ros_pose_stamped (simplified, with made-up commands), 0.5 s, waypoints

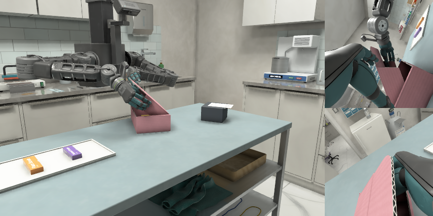R 567 -393 131, 65 51 -56, 52 -84 -16, 0, tips 16 39 124, 21 51 126, 5 51 125, -12 50 121. L 390 -188 148, 73 -34 -59, -11 80 -59, 96, tips 15 12 123, 21 -106 124, 4 -106 125, -13 -107 121. Base. Camera 1096 -1265 356, -45 86 -24, 89 46 -1
right_pose: {position: {x: 0.5667, y: -0.3933, z: 0.1310}, orientation: {x: -0.858, y: -0.208, z: -0.427, w: 0.195}}
right_gripper: {position: 0.0000}
right_thumb: {thumb_x: 0.0161, thumb_y: 0.0390, thumb_z: 0.1237}
right_index: {index_x: 0.0215, index_y: 0.0507, index_z: 0.1257}
right_middle: {middle_x: 0.0051, middle_y: 0.0509, middle_z: 0.1247}
right_ring: {ring_x: -0.0117, ring_y: 0.0501, ring_z: 0.1215}
left_pose: {position: {x: 0.3895, y: -0.1884, z: 0.1479}, orientation: {x: -0.172, y: 0.876, z: -0.265, w: 0.365}}
left_gripper: {position: 0.0960}
left_thumb: {thumb_x: 0.0155, thumb_y: 0.0123, thumb_z: 0.1230}
left_index: {index_x: 0.0214, index_y: -0.1058, index_z: 0.1240}
left_middle: {middle_x: 0.0040, middle_y: -0.1060, middle_z: 0.1251}
left_ring: {ring_x: -0.0126, ring_y: -0.1070, ring_z: 0.1215}
base: {forward: 0.0000, left: 0.0000, turn_left: 0.000}

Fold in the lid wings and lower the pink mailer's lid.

right_pose: {position: {x: 0.5652, y: -0.3945, z: 0.1236}, orientation: {x: -0.847, y: -0.204, z: -0.446, w: 0.205}}
right_gripper: {position: 0.0002}
right_thumb: {thumb_x: 0.0210, thumb_y: 0.0750, thumb_z: 0.1037}
right_index: {index_x: 0.0181, index_y: 0.0260, index_z: 0.1128}
right_middle: {middle_x: 0.0048, middle_y: 0.0433, middle_z: 0.1208}
right_ring: {ring_x: -0.0118, ring_y: 0.0445, ring_z: 0.1186}
left_pose: {position: {x: 0.4573, y: -0.1733, z: 0.1696}, orientation: {x: -0.054, y: 0.900, z: -0.343, w: 0.264}}
left_thumb: {thumb_x: 0.0154, thumb_y: 0.0120, thumb_z: 0.1231}
left_index: {index_x: 0.0213, index_y: -0.1061, index_z: 0.1247}
left_middle: {middle_x: 0.0041, middle_y: -0.1055, middle_z: 0.1255}
left_ring: {ring_x: -0.0126, ring_y: -0.1068, ring_z: 0.1217}
base: {forward: -0.0001, left: -0.0001, turn_left: 0.000}
